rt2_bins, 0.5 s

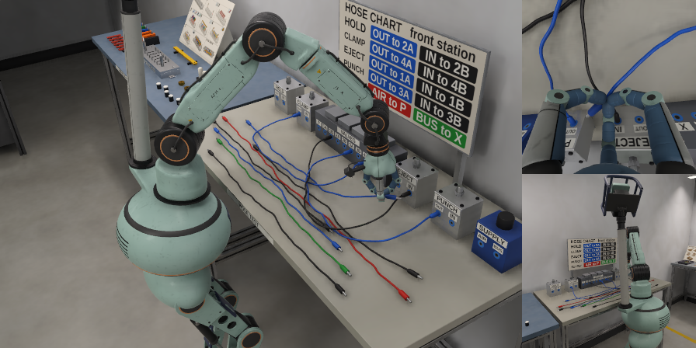R 433 -325 74, 10 -8 -99, 66 75 0, 0, tips 0 -13 133, 5 3 133, -5 2 134. Base. Camera -403 -1275 1004, 36 75 -56, 88 -48 -7

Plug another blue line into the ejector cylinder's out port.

0 131 141 125 130 129 198 253 128 128 128 128 128 128 128 128 128 128 128 128
